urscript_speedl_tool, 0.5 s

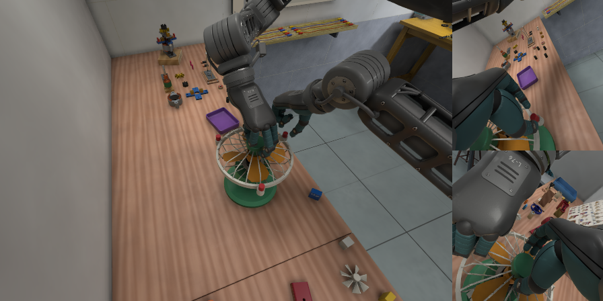R 66 363 335, 0 100 1, 49 0 -87, 52, tips 15 14 124, 24 81 125, 7 81 125, -10 40 65. L 153 377 393, 0 100 1, 56 0 -83, 13, tips 15 -27 124, 15 -67 125, 6 -44 74, -10 -40 66. Base. Camera 560, -1 76 64, 100 1 0

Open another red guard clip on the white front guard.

speedl(in_tool([0.000, 0.000, 0.000, 0.00, 0.00, 0.00]), a=5) # right
rq_move(112) # right
set_thumb([0.000, -0.005, 0.000]) # right
set_index([0.000, -0.001, 0.000]) # right
set_middle([0.000, 0.000, 0.002]) # right
set_ring([0.000, 0.000, 0.002]) # right
speedl(in_tool([0.000, -0.001, 0.027, 0.00, 0.00, 0.00]), a=5) # left
rq_move(219) # left
set_thumb([0.000, 0.000, 0.000]) # left
set_index([0.000, 0.000, 0.000]) # left
set_middle([0.000, 0.000, 0.000]) # left
set_ring([0.000, 0.000, 0.000]) # left
set_base([0.000, 0.000, 0.000])
